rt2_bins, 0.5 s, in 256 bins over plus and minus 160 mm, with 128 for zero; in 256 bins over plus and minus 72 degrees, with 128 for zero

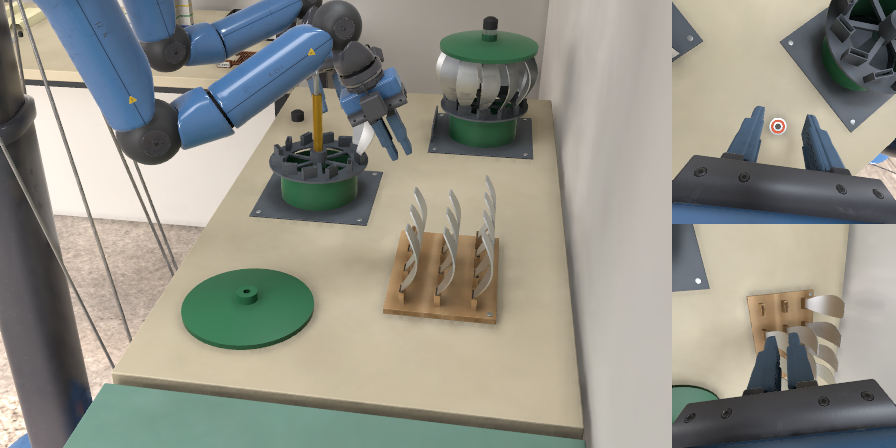R 557 -85 188, 44 -3 -90, 90 -7 44, 13. L 461 325 102, 25 -44 -86, -87 -50 1, 46. Base. Camera 424 -1307 750, 2 87 -50, 100 -3 -1

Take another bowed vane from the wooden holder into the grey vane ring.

0 142 91 111 128 128 116 219 128 128 128 128 128 128 131 128 128 128
